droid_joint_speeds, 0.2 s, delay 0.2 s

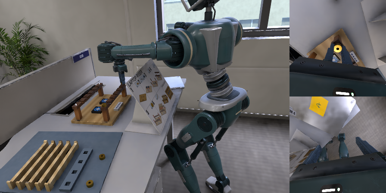R joints 89 44 -81 130 -85 97 -94, 326 -133 209, 0 0 -100, 0 -100 0, 110. L joints 94 52 -104 98 91 -79 -57, 478 263 128, 0 0 -100, -98 21 0, 23. Torso joints 353. Base. Camera -602 930 605, 71 -55 -43, -64 -76 -9

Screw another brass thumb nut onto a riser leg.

[0.06, -0.01, 0.05, -0.02, 0.10, 0.05, 0.00, 0.00, 0.18, -0.03, -0.17, -0.02, 0.15, 0.01, -2.22, 0.87, -0.033, 0.000, 0.000, 0.00]
